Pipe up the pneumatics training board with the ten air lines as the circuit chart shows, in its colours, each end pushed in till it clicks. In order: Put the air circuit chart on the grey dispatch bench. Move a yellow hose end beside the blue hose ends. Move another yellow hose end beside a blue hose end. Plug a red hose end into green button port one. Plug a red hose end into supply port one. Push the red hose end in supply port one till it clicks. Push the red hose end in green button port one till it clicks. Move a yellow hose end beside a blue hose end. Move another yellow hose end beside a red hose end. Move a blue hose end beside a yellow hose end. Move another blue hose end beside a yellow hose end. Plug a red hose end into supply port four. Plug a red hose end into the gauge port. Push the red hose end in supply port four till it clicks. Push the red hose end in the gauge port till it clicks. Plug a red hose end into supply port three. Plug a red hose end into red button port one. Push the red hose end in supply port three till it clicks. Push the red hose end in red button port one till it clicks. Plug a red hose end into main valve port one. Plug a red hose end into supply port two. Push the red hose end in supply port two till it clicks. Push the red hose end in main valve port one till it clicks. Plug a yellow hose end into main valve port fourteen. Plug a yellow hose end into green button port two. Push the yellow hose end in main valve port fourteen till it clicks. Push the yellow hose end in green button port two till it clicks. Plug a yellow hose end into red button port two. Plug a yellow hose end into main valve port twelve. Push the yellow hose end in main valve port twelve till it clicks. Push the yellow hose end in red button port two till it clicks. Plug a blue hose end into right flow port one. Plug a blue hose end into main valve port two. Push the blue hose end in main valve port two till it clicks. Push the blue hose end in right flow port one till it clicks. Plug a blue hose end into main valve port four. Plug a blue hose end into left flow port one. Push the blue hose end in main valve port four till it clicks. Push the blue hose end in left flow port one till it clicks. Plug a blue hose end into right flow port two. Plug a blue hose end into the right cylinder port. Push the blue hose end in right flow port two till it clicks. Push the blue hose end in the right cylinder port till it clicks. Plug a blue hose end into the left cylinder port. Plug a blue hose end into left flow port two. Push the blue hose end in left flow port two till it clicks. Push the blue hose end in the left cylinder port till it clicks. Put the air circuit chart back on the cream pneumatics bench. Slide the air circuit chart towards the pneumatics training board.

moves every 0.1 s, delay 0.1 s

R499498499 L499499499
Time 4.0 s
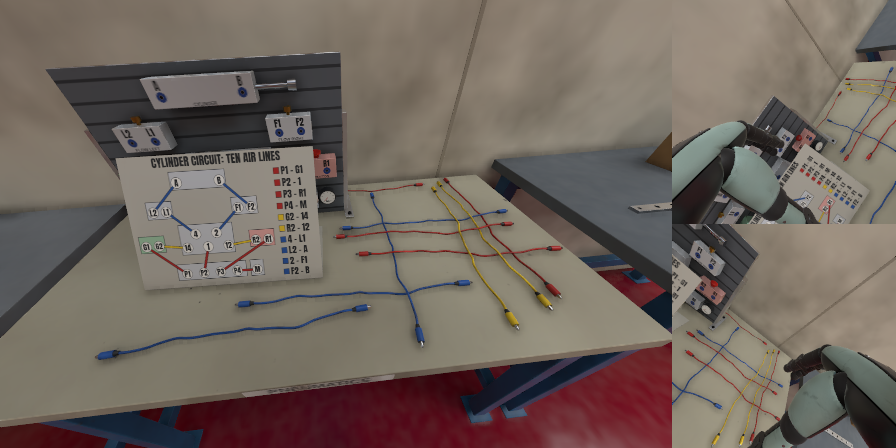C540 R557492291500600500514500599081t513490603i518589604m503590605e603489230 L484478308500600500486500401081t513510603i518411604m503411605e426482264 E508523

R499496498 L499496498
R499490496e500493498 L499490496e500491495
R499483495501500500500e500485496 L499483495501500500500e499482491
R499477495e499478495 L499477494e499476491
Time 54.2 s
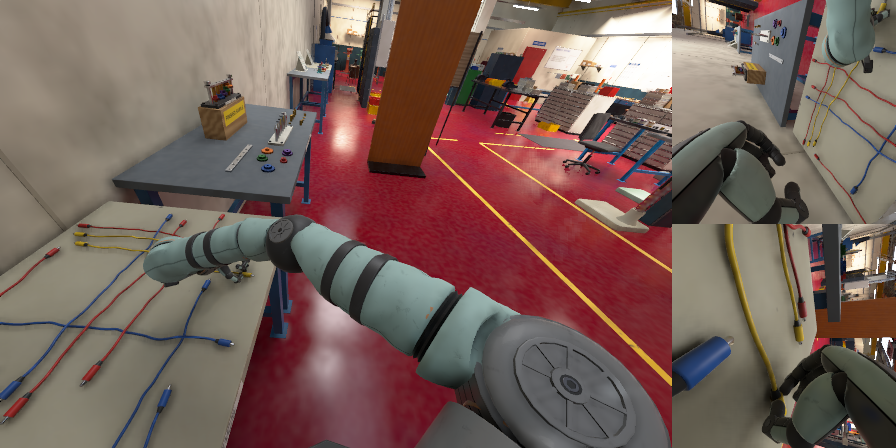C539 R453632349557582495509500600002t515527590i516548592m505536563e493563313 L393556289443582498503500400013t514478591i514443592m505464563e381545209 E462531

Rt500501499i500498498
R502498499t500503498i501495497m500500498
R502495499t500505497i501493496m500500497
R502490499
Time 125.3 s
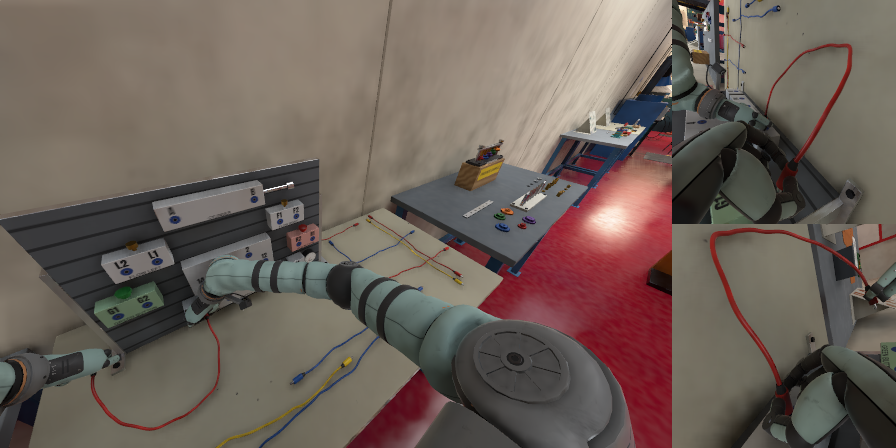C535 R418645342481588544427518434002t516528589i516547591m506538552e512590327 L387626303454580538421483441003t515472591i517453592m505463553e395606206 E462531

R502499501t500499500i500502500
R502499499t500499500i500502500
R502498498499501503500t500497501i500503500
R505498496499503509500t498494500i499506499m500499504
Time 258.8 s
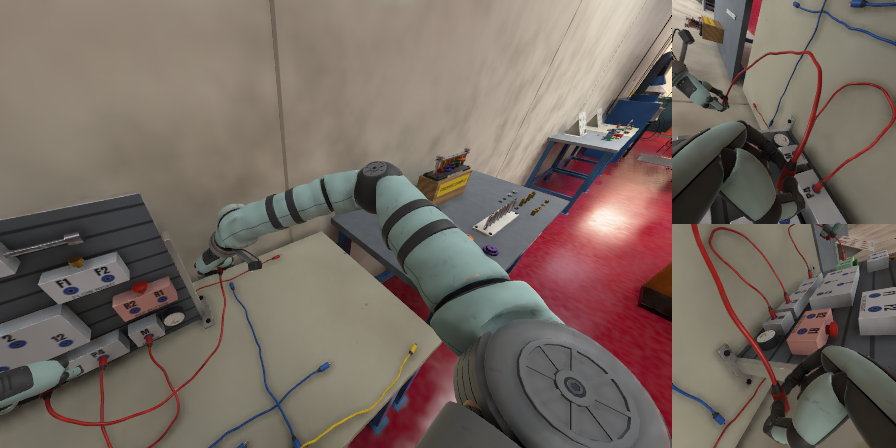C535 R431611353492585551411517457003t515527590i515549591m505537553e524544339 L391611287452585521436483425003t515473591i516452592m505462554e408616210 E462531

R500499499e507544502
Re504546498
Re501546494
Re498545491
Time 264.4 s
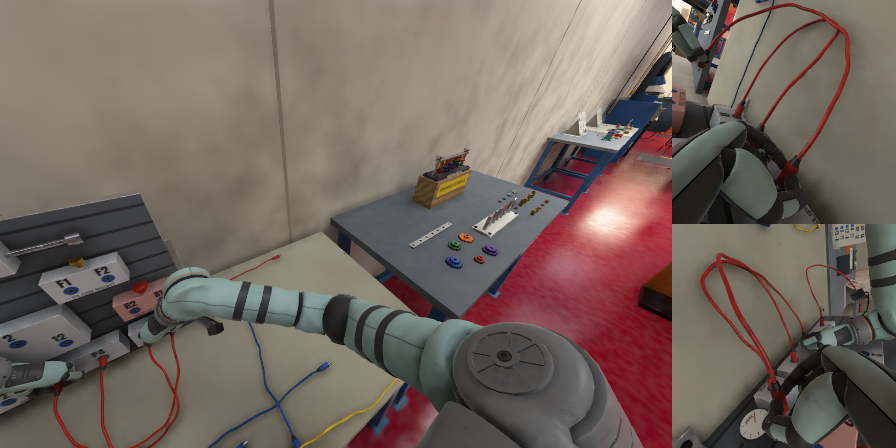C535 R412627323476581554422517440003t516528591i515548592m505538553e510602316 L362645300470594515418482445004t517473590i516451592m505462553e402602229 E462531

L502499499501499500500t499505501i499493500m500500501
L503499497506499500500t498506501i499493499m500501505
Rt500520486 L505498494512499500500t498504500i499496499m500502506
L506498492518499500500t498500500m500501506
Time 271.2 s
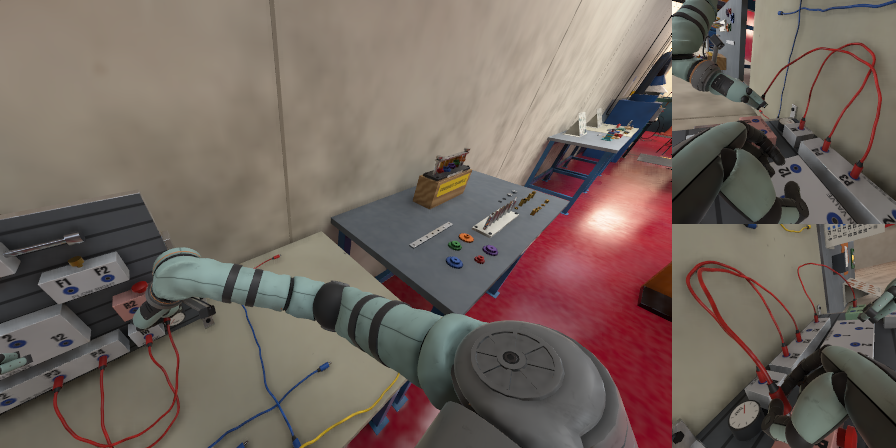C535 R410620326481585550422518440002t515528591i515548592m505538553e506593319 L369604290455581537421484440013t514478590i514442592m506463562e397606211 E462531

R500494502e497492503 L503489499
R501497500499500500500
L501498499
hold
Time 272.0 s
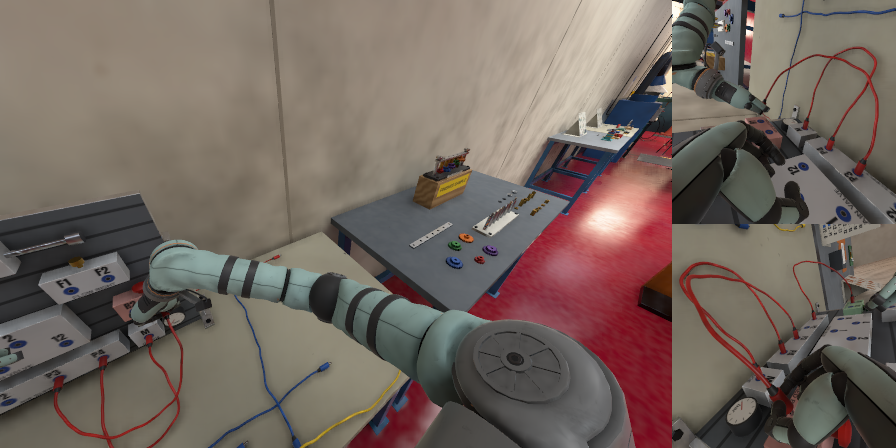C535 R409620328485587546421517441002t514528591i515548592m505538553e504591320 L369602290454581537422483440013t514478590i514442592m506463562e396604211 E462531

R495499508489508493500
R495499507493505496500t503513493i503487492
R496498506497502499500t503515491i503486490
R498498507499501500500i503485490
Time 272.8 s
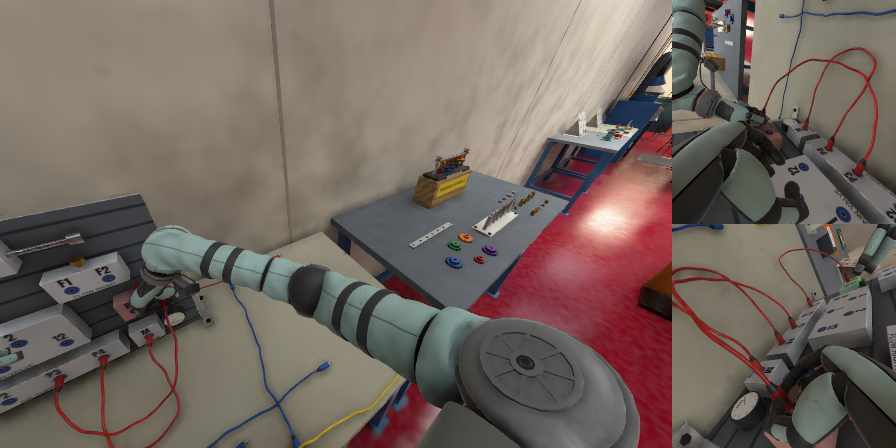C535 R405620333496594535417517447002t515529590i516548592m505538553e495583318 L369602290454581537422483440013t514478590i514442592m506463562e395605211 E462531

Ri503481486
Rt501518489
hold
Rt501514492i502485490
R501498503t500505498i500494497
R501498501t500499500i500501500
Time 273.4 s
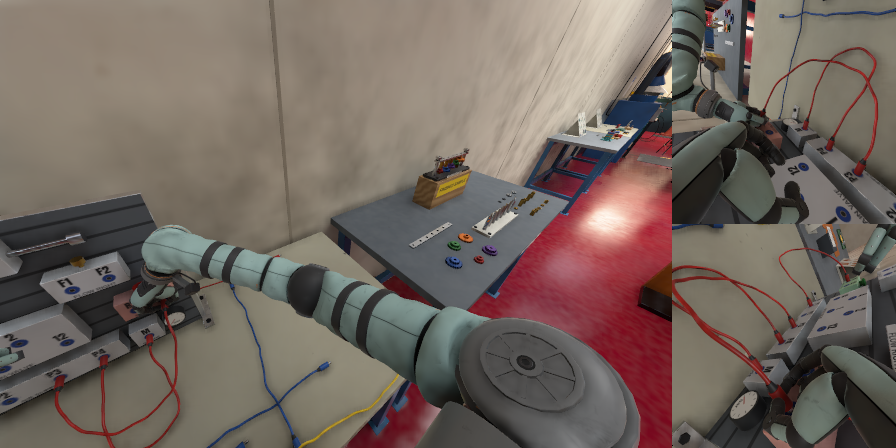C535 R405620333496594535417517447002t516529590i516548592m505538553e495583318 L369602290454581537422483440013t514478590i514442592m506463562e395604212 E462531

Rt500499500
R502499500t500498500i501502500
Rt500498500i500502500
R503498499500500501500t499494500i499507499m500500502
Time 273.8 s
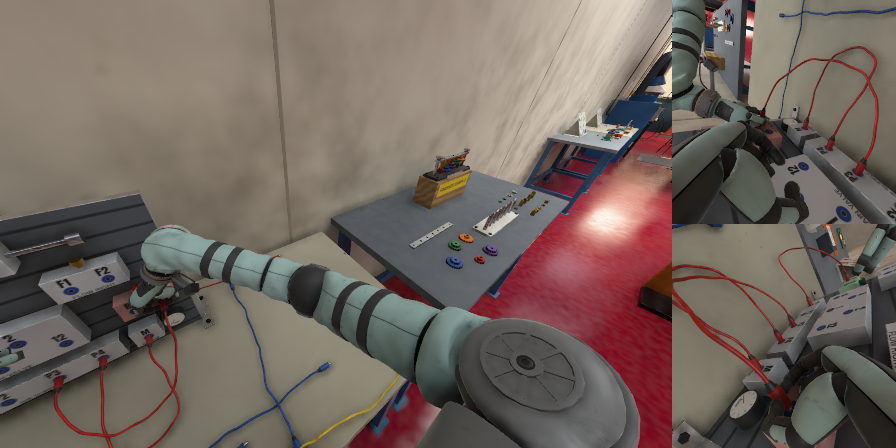C535 R405620333496594535417517447005t516527590i516550593m505538553e496583317 L369602290454581537422483440013t514478590i514442592m506463562e396604211 E462531

R504498497502499505500t498493501i498507499m500499505
R505498495504497510500t499497500i499504499m500498506
R508498494506495515500t499500500i499501500m500499506
R509499493507494519500m500500505
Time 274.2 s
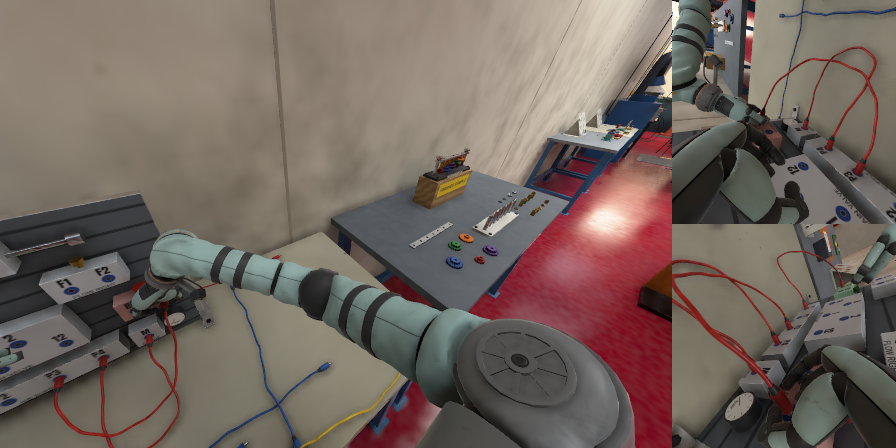C535 R406620332485591539417510445012t515521590i515557592m505536558e500587319 L370602290454581537422483440013t514478590i514442592m506463562e396605211 E462531

R508499494506495517500
R506499495504496512500
R503499497502498506500m500500501
R502498499501499502500
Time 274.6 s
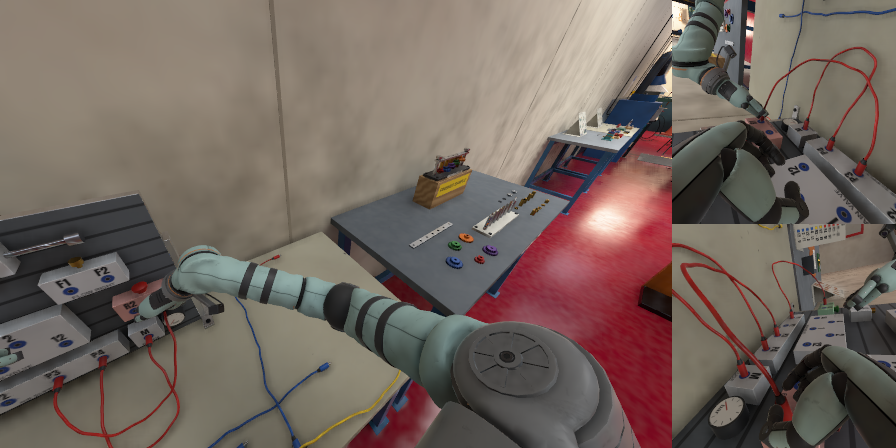C535 R408620329464582544420497440011t514522590i514556592m505536562e511598319 L369602290454581537422483440013t514478590i514442592m506463562e395604211 E462531

hold
R501499500
hold
Rt500502500i500497500
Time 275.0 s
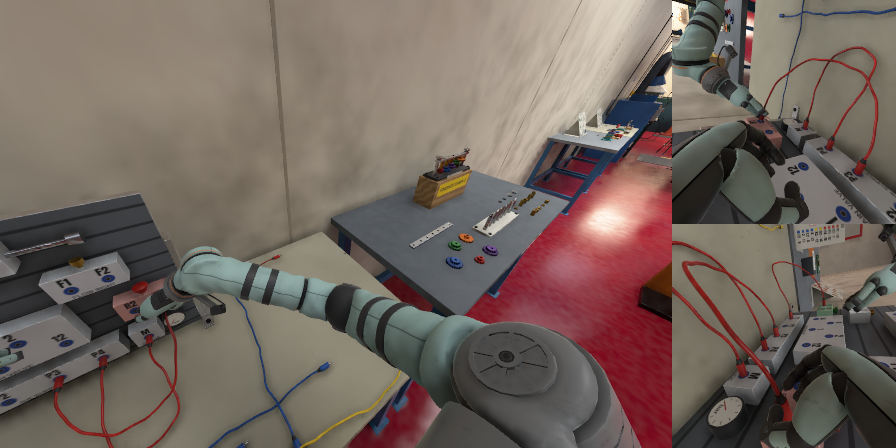C535 R408620329463582544421497439011t514523590i514556592m505536562e512598319 L369602290454581537422483440013t514478590i514442592m506463562e396604211 E462531

R502498499t500505500i500495500
R502498498i501495500
Ri501494500
R500499499499500500500i501495500
Rt500501500i500495500
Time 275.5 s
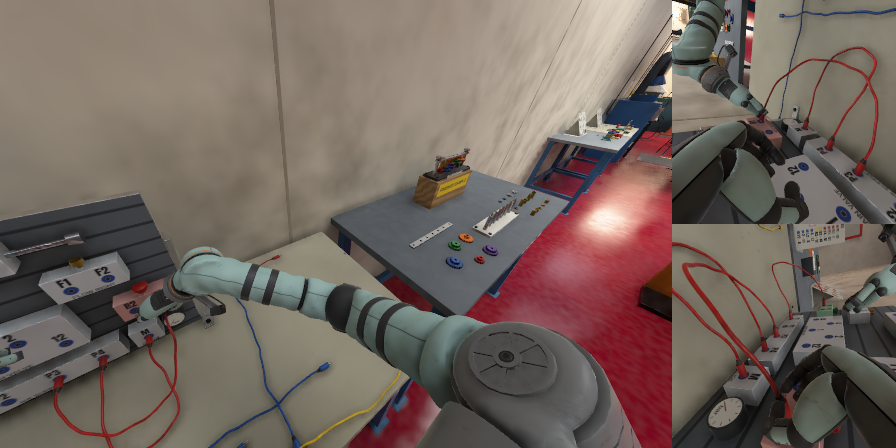C535 R408620329463582544421497439003t514527590i515550592m505536562e512599319 L369602290454581537422483440013t514478590i514442592m506463562e396604211 E462531

R500499501t500502500i500495499
Rt500503500i500495499
R500498502t500501500i500499500
Rt500502499i501497498
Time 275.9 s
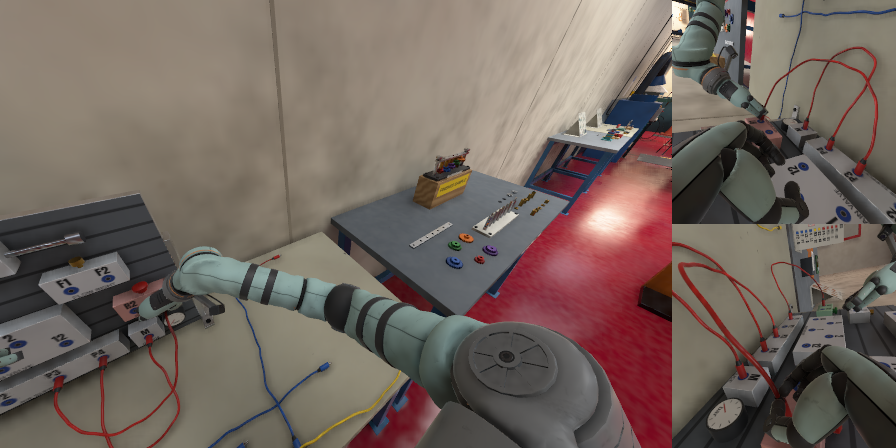C535 R407620329463582543421496439001t515528591i515547592m505536562e511598319 L369602290454581537422483440013t514478590i514442592m506463562e396605211 E462531

R500497503t500505497i501494496m500500498
R499497503t500507496i501492495m500500497
R499497502
R499497502t500508496m500500497
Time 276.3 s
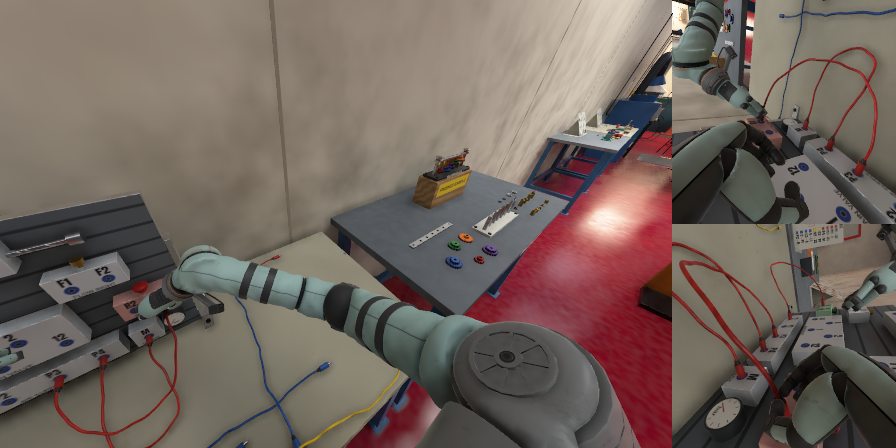C535 R407619330463582543421496439001t516527590i516546591m506536560e511598320 L369602290454581537422483440013t514478590i514442592m506463562e395604211 E462531

R499497503m500500497
R500497503
Ri501493497m500500497
hold
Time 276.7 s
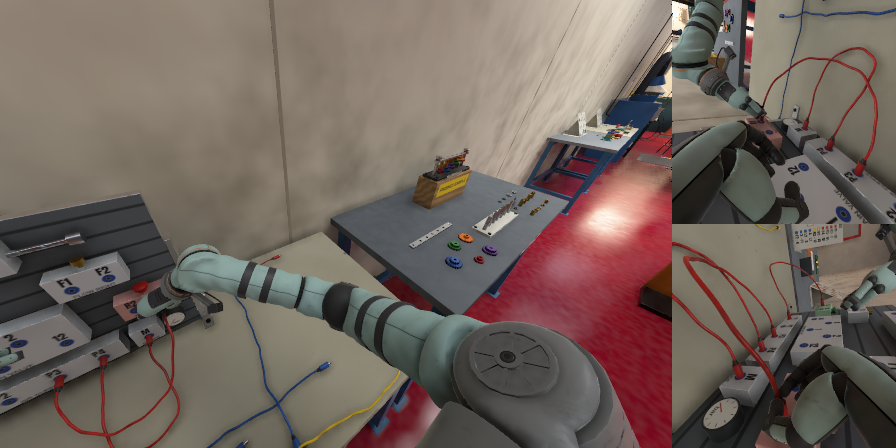C535 R406619330463582543421497439001t516527590i516546591m506536557e510597320 L369602290454581537422483440013t514478590i514442592m506463562e395605212 E462531

hold
Rt499509496m500500498
R499499504
R498499506
R498499508m500501499
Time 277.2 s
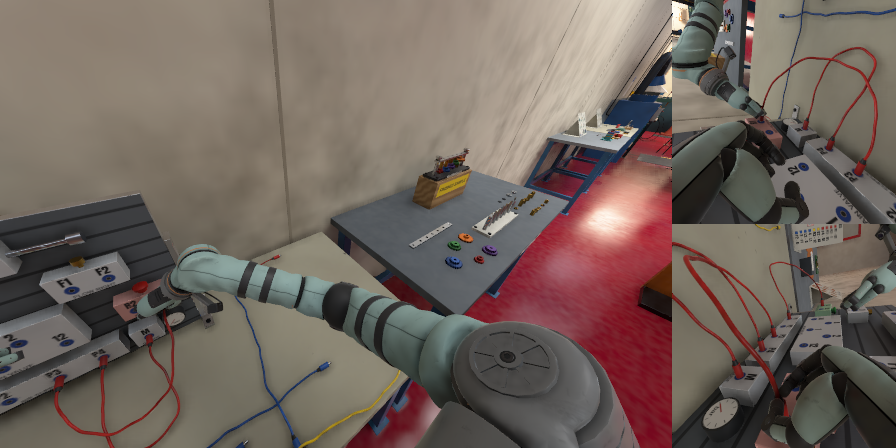C535 R406619330463582543421496439001t516527590i516546591m506536554e510597320 L369602290454581537422483440013t514478590i514442592m506463562e395605212 E462531

R497499510
R496500511
R497500509
hold
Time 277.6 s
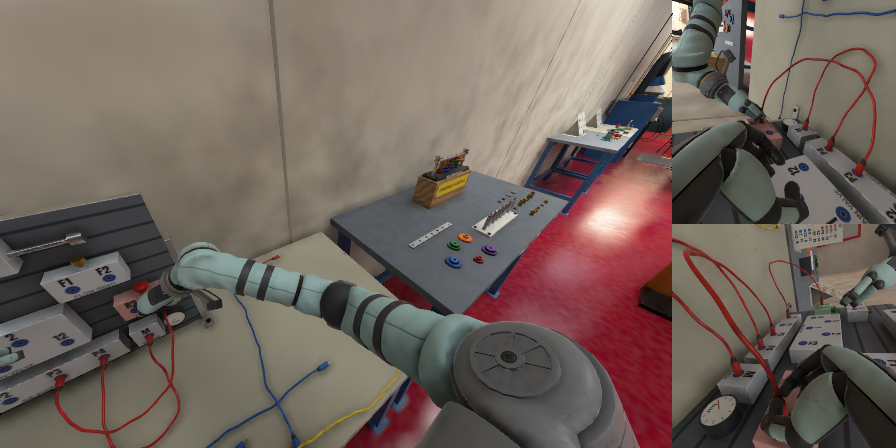C535 R405619332463582543421496439001t517527590i516545590m506537553e509596321 L369602291454581537422483440013t514478590i514442592m506463562e395605212 E462531

hold
hold
R499499507t498508497i501494498
R500499505t498503498i500500499m500500503
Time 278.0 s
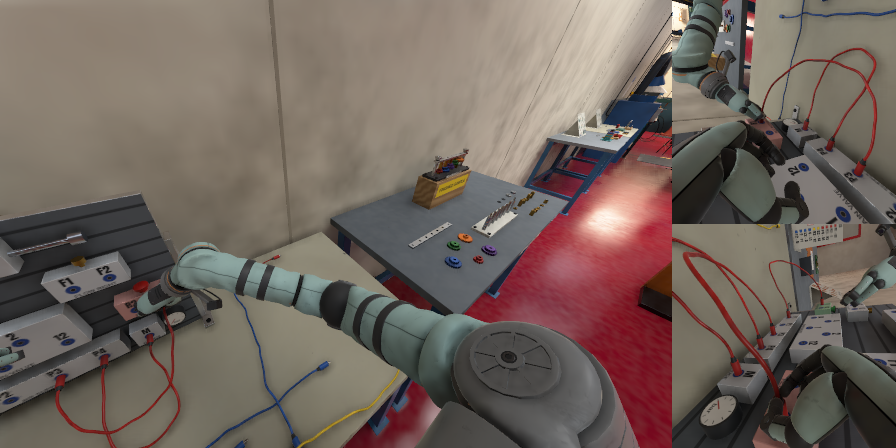C534 R405619332463582543421496439001t517527591i516545590m506537553e509596321 L369602291454581537422483440013t514478590i514442592m506463562e395604213 E462531

R500499503t497498499i499508501m500498506
R501499500t497496500i498510501m500498507
Rt496495501i498511503m500500503
Rt496494501m500501504
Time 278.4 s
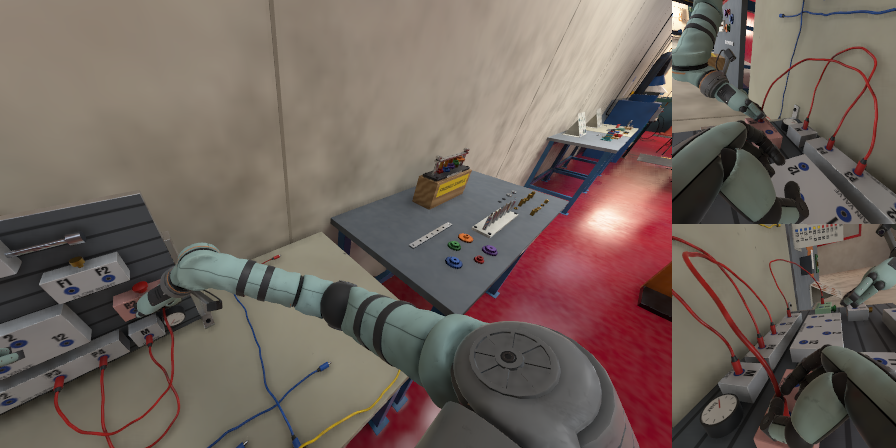C535 R406619331463582544421496439005t517526589i515553591m506535559e510597320 L369602290454581537422483440013t514478590i514442592m506463562e395604211 E462531

R502496499t496495502i500502501
R502494498
R504489496t500500501
R506485495t501501500
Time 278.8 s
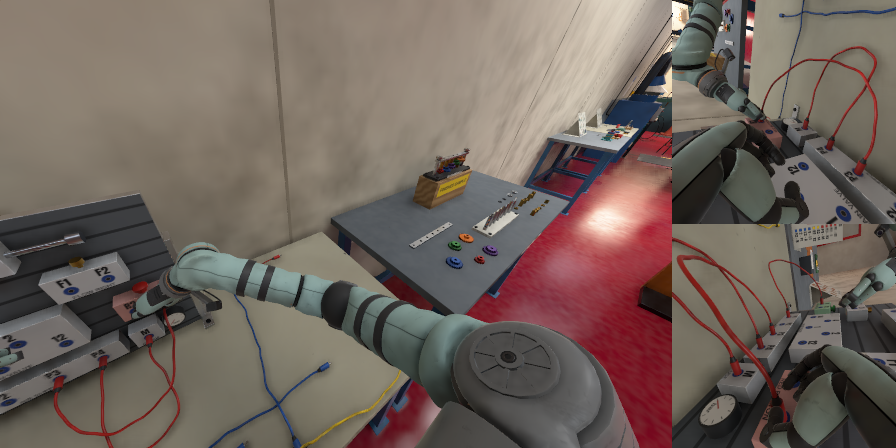C535 R406618330463582544421497439013t513521591i515556592m506537562e510596320 L369602290454581537422483440013t514478590i514442592m506463562e396604211 E462531

R505485495
R504488495t501501499
R503493497
hold
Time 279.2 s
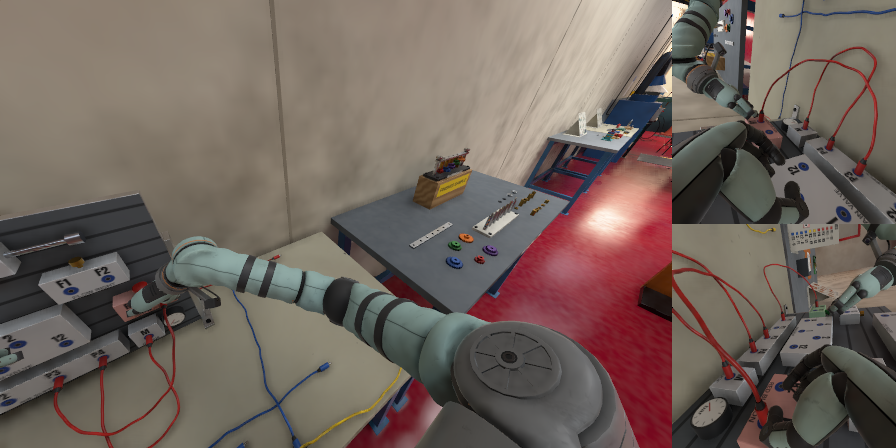C535 R407612328463582544421497439011t514522591i515556592m506537562e511595321 L369602290454581537422483440013t514478590i514442592m506463562e396605211 E462531

hold
hold
hold
R505495494500503501500t500499500i500501499 L503497498
R510492488500507500500 L505495495500499500500
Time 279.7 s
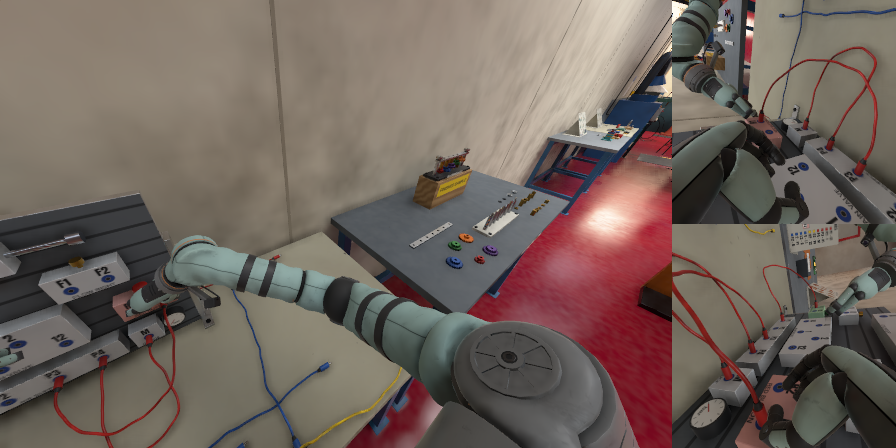C535 R408612327464582544419496441011t515523590i515556592m506537562e511596321 L370602290454581537422483440013t514478590i514442592m506463562e396604210 E462531

R516489483500512500500 L508494491501498499500
R522487481501517500500 L510492488502498498500
R527487490500520500500e505513493 L512491485502497498500
R529489503500523499500 L513491484502497497500
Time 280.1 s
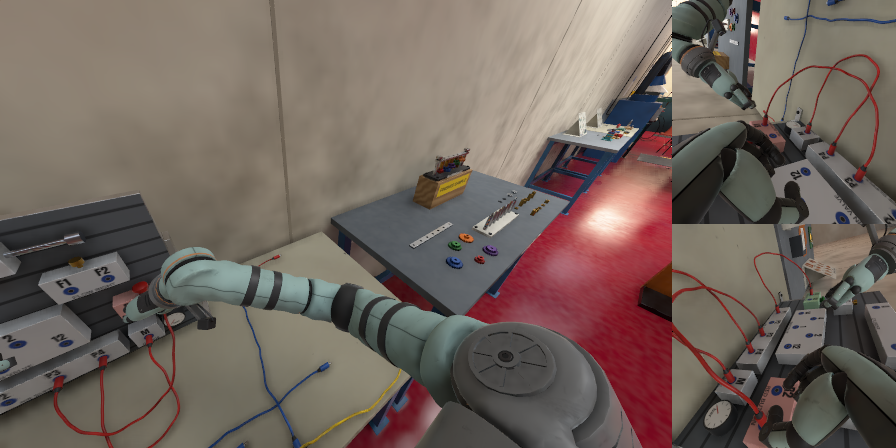C535 R415608321473582551409496458012t514522590i515557591m506537562e513599320 L373600286454581537423485438013t514478590i514442592m506463562e395605207 E462531

R532493516500524499500 L512490485502497497500
R535495525500524499500 L510489485502497497500e499501488
R534497530500523499500 L508488485501497498500e499500489
R531497532500523499500 L504488484501498498500
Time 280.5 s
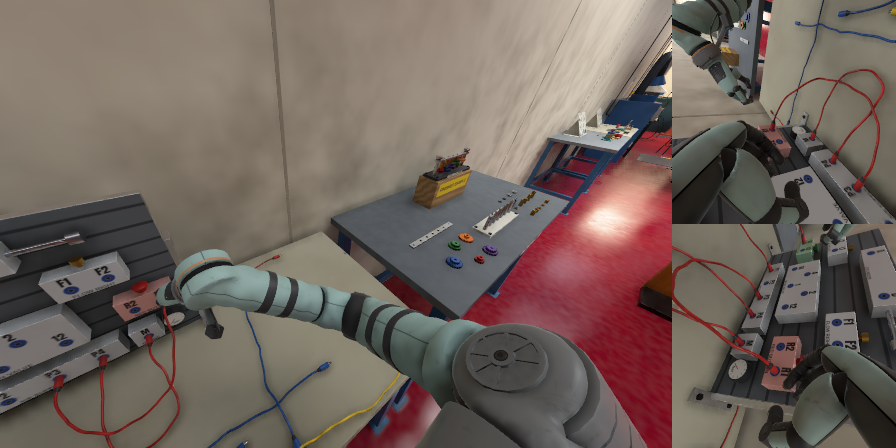C535 R432605331495582557400497496013t514522590i515557591m506537562e519605318 L377595278456582537426491433013t514478590i514442592m506463562e394606199 E462531

R527497535501522499500 L499486483501498498500
R524497539501522499500 L497486483501498498500
R524497541500523499500 L496485484502498499500
R527498541500524499500 L496485485502498499500
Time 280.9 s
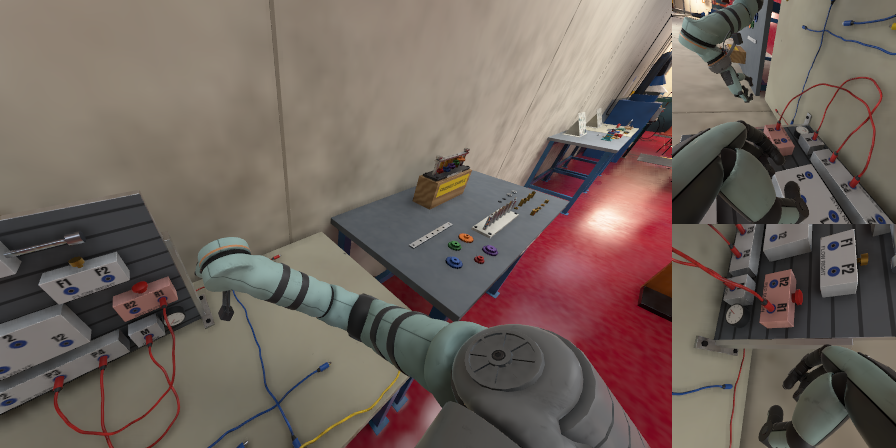C535 R443604348514582555404497529013t514522590i515557591m506537562e522605319 L376589271456582538428494431013t514478590i514442592m506463562e392603193 E462531

R530497541500524499500 L496485484501498498500
R532497540500524499500 L497485484501498498500
R532497540500525498500 L497485484e496494490
R532497540500525498500 L496485484501498499500
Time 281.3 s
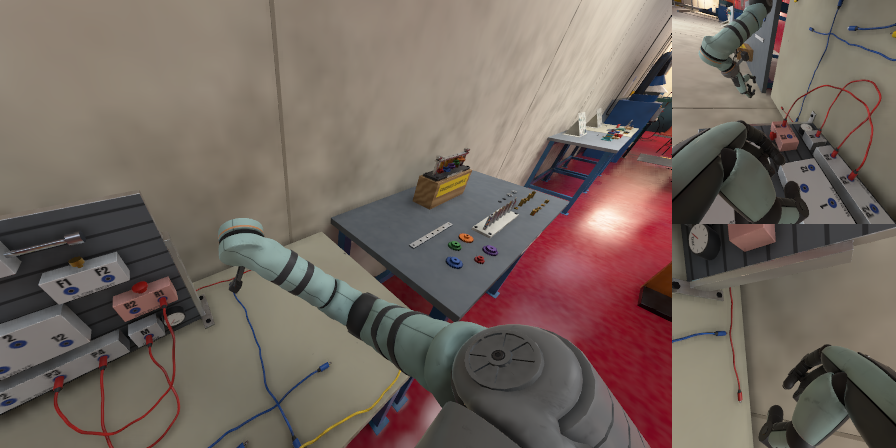C535 R457604365534583545421499562013t514522590i515557591m506537562e522605320 L374583264457582538430497429013t514478590i514442592m506463562e389599187 E462531

R530497538500523499500 L496487485501498499500
R526497533500520499500e499490509 L497488487501499499500
R520498524501515499500e500490508 L498490490501499499500
R514498516501510500500 L499493493
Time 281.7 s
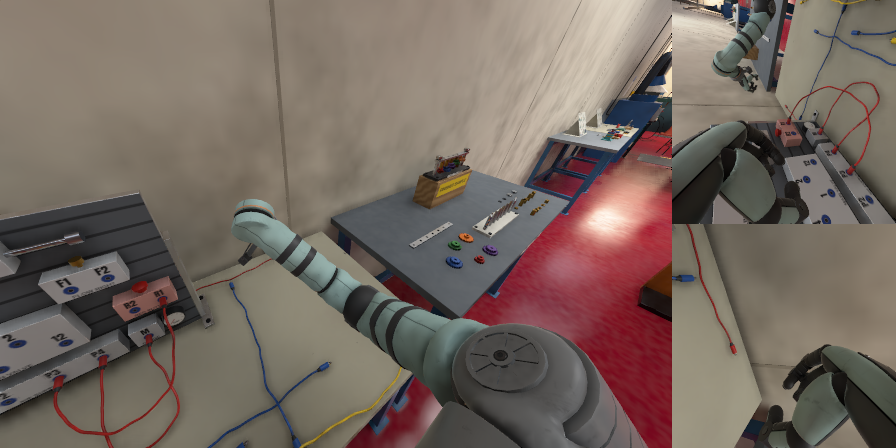C535 R467603378546582533441500581013t514522590i515557591m506537562e521602322 L372579259458582539432499427013t514478590i514442592m506463562e388597183 E462531

R507498507
R503499501500501500500
hold
R501499500
hold
R501504500e493510494 L501503500e496493485
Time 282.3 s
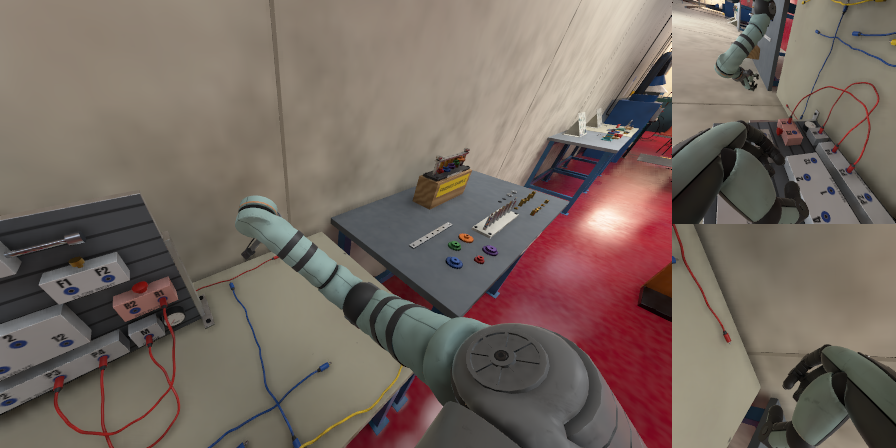C535 R469603381548582531447500585013t514522590i515557591m506537562e521601323 L372578258458582539432500427013t514478590i514442592m506463562e388596182 E462531

R501513500e485524487 L501512500e492487469
R501520499500500499500e482533485 L501520500e492489467
R500524500e482535485 L500524500500500500500e494493472
R501525500e483533486 L500524500e496498479
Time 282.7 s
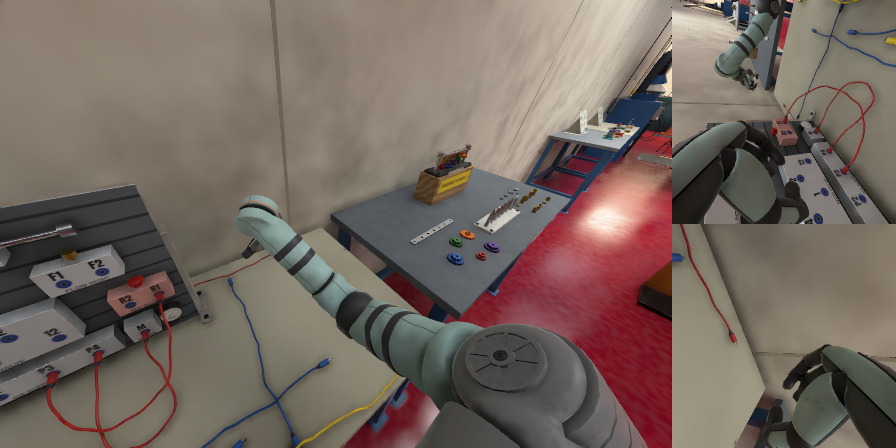C536 R471604379548582530447500584013t514522590i515557591m506537562e516607314 L373579256458582538432499427013t514478590i514442592m506463562e387585167 E462531

R502522500e485530488 L502521500e497502485
R502518500e486527491 L503517500e497504490
R502516499e485526492 L502516499e497504492
R502517499e482526489 L502517499e498504491
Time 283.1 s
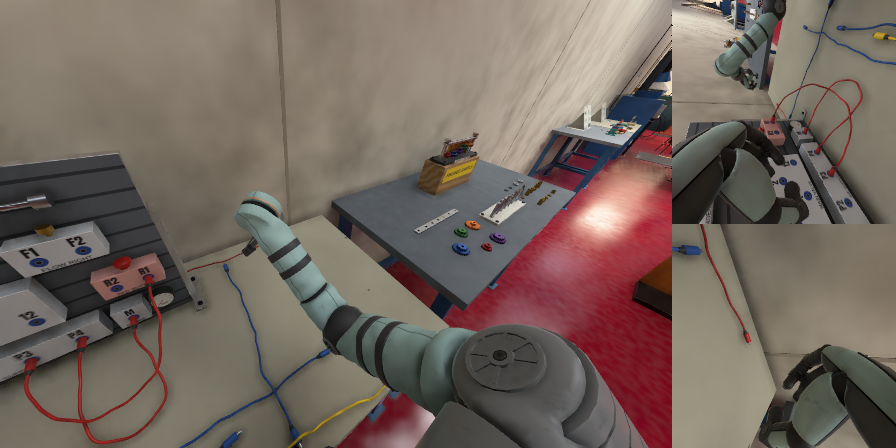C537 R475604375548582530447500585013t514522590i515557591m506537562e513610305 L376579252458582538432499427013t514478590i514442592m506463562e389576157 E462531

R501513500e478524488 L502514499e498503492
R501505499e477517489 L502506499501500500500e498499494
R502499499e484507491 L502499499e499496496
Le500496498
